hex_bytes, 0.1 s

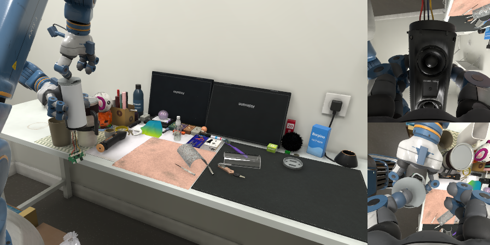R -305 154 778, -21 95 21, 32 -14 94, 53, tips 0 -37 107, 15 38 112, -15 38 111. L -313 252 751, 82 26 -52, 53 2 85, 51, tips 0 39 115, 22 -33 117, -9 -35 117. Camera 473, 2 36 93, 100 -5 0

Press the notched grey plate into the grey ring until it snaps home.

8128037DD800800800852800800800800800800800800800800800800800800800B00800800800800800800800800800
